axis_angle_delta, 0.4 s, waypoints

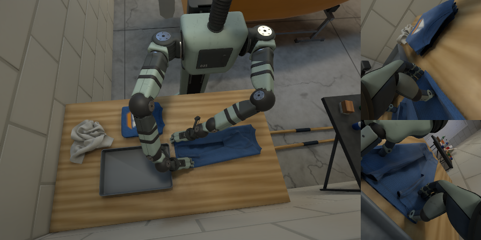R 528 -164 16, 0 4 -100, -3 100 4, 46, tips 12 10 104, 18 68 105, 3 69 105, -11 69 102. L 390 -177 17, -1 -4 -100, 4 100 -4, 45, tips 13 -10 104, 18 -68 106, 3 -68 106, -11 -69 102. Base. Camera 636 -225 982, -35 7 -94, 11 99 3

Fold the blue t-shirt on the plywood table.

right position: -0.1 0.0 -0.3; gripper: 3.8; thumb: 0.1 0.8 0.0; index: 0.0 -0.4 0.0; middle: 0.0 -0.2 0.0; ring: 0.0 -0.6 0.0
left position: 0.0 0.0 -0.3; gripper: 3.9; thumb: 0.0 -0.7 0.0; index: 0.0 0.3 0.0; middle: 0.0 0.2 0.0; ring: 0.0 0.7 0.0
